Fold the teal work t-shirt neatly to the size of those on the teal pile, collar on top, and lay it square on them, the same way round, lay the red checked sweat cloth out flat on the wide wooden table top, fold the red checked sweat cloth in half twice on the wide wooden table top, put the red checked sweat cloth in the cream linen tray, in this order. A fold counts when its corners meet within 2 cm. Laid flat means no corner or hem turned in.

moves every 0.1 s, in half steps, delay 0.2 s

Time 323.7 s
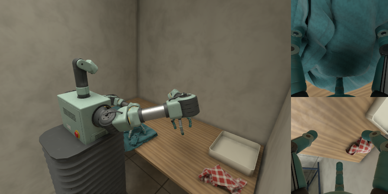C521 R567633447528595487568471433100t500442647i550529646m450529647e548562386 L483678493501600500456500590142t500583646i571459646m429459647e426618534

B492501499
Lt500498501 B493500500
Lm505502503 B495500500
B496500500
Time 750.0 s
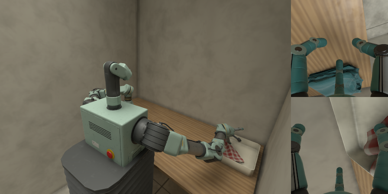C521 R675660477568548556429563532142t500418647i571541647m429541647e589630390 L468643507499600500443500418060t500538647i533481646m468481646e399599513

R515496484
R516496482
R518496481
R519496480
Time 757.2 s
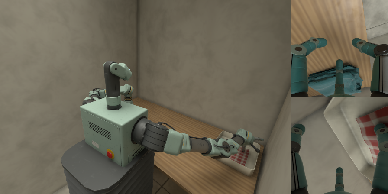C521 R693660455565554554424545547142t500418647i571541647m429541647e595620386 L467643507500600500443500418060t500538647i533481646m468481646e399599513

R493472501i501500499
R488468508501496501500i499500500
R484468515i498499501
R481472523501496501500i498500501
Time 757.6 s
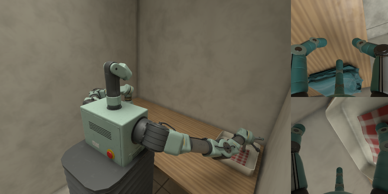C521 R693659454564554554423545546142t500418647i574542646m429541647e596620384 L468643506499600500443499418060t500538647i533481646m468481646e399599513

R476476530
R473482536501496501500
R470486538
R470488538501496501500
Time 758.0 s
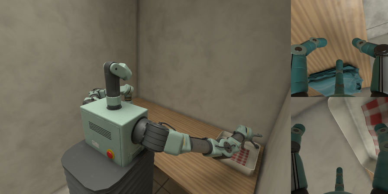C521 R691654458563555555422544545142t500418647i572541647m429541647e596619384 L468643506499600500443500418060t500538647i533481646m468481646e399599513

R471490540
R474490537501496501500
R474492537
R476496536501496501500
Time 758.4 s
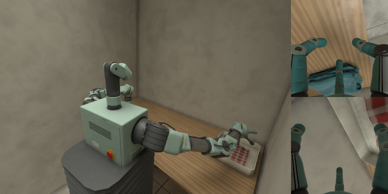C521 R687653465561555557421543544142t500418647i571541647m429541647e595620387 L468643507499600500443499418060t500538647i533481646m468481646e399599513

R477502534500496503500
R480506532
R482508530501496501500
R485512528500496500500
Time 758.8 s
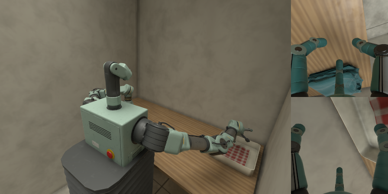C521 R683653472560555558420542542142t500418647i571541647m429541647e594619391 L468643507499600500443500418060t500538647i533481646m468481646e399599513

R488514522
R489512518500498500500
R491508511
hold
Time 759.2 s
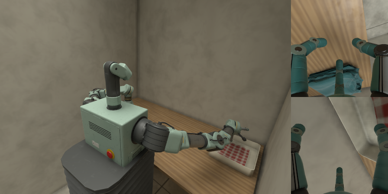C521 R681655477558556560419542540142t500418647i571541647m429541647e592618397 L468643507499600500443500418060t500538647i533481646m468481646e399599513

hold
hold
hold
hold
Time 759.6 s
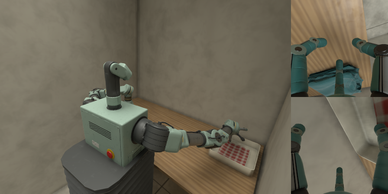C521 R681657479558556560418542540142t500418647i571541647m429541647e591617400 L468643507499600500443500418060t500538647i533481646m468481646e399599513

hold
R493494495
hold
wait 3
R493496495500498500500t500502501i497498501m502499501
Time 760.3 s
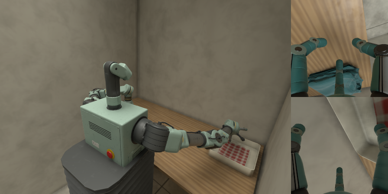C521 R681657479558556560418542540142t500418647i571541647m429541647e592617399 L468643507499600500443499418060t500538647i533481646m468481646e399599513

R493494493497496500500t500506502i492495503m507496503
R493492490496496498500t500504500i496498500m504498500
R492490488494494497500i498499499
R492490486493494495500t500501498i500500498m500500498
R491492484492492494500t500503499i498499499m502499499
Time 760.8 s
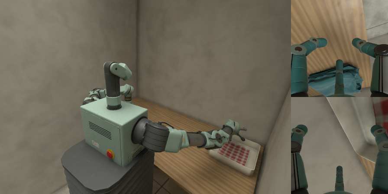C521 R681657478557556560418542538137t500423648i566538649m434538648e592617398 L468643507499600500443499418060t500538647i533481646m468481646e399599513

R489490483489490494500t500504500i497498500m503498500
R488490481488488492500t500504500i496498500m504498500
R490490480488486492500t500504500i497498500m504498500
R488492478488486492500i497498500m503498500
